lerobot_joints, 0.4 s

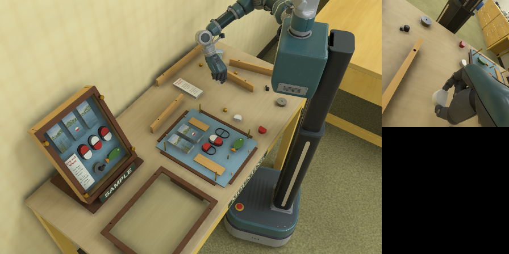R joints 64 60 -94 102 108 -77 -111, 351 -206 68, 1 1 -100, -82 57 0, 17, tips 15 24 124, 16 69 125, 6 44 66, -10 40 59, -21 40 53. Torso joints 778. Base. Camera 133 1117 1326, 17 -61 -77, -97 -26 0
{"j1.pos": 64.2, "j2.pos": 60.0, "j3.pos": -94.4, "j4.pos": 102.1, "j5.pos": 108.1, "j6.pos": -76.7, "j7.pos": -111.1, "grip.pos": 18, "thumb_x.pos": 14.9, "thumb_y.pos": 24.0, "thumb_z.pos": 124.5, "index_x.pos": 15.9, "index_y.pos": 69.3, "index_z.pos": 125.4, "middle_x.pos": 6.2, "middle_y.pos": 43.6, "middle_z.pos": 66.5, "ring_x.pos": -9.9, "ring_y.pos": 39.9, "ring_z.pos": 59.0, "little_x.pos": -21.5, "little_y.pos": 40.2, "little_z.pos": 53.4, "t1.pos": 777.9, "forward.pos": 0.0, "left.pos": 0.0, "turn_left.pos": 0.0}

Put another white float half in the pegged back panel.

{"j1.pos": 63.5, "j2.pos": 55.1, "j3.pos": -95.4, "j4.pos": 113.2, "j5.pos": 102.2, "j6.pos": -57.3, "j7.pos": -77.6, "grip.pos": 2, "thumb_x.pos": 16.3, "thumb_y.pos": 41.1, "thumb_z.pos": 120.4, "index_x.pos": 17.7, "index_y.pos": 52.8, "index_z.pos": 121.2, "middle_x.pos": 6.2, "middle_y.pos": 44.6, "middle_z.pos": 62.9, "ring_x.pos": -9.9, "ring_y.pos": 41.3, "ring_z.pos": 56.9, "little_x.pos": -21.3, "little_y.pos": 40.9, "little_z.pos": 51.8, "t1.pos": 776.5, "forward.pos": 0.0, "left.pos": 0.0, "turn_left.pos": 0.0}
